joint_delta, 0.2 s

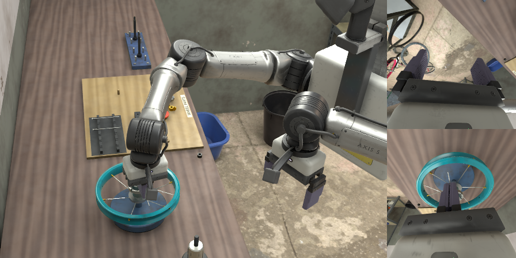R joints 105 22 -106 66 -75 91 -32, 649 -169 986, -3 -8 -100, 95 -30 0, 0. L joints 122 32 -98 94 118 -97 62, 500 136 1140, 0 0 -100, 0 -100 0, 94. Torso joints 224. Base. Camera 1157 561 1830, -54 -60 -60, -77 64 5

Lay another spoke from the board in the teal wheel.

R496501499502498496501500 B500500500
